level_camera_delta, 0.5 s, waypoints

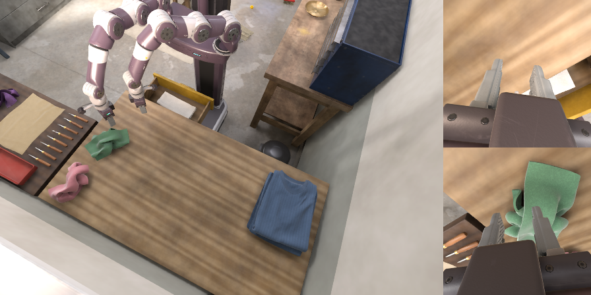R -530 983 521, -10 99 -14, 69 -3 -72, 41. L -367 981 608, -7 100 -3, -31 0 95, 40. Base. Camera 1884, 6 93 36, 100 -7 0

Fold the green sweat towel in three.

R502498502500500500500 L502499502500500500500 B522491500
